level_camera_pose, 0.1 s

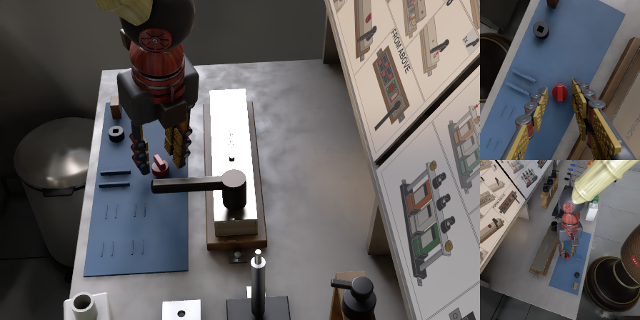R -130 673 659, -11 98 18, 85 0 53, 37. Camera 707, -1 72 69, 100 2 0
R468668415489598518585500553037

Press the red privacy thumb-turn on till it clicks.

R468669415489598518585500552022
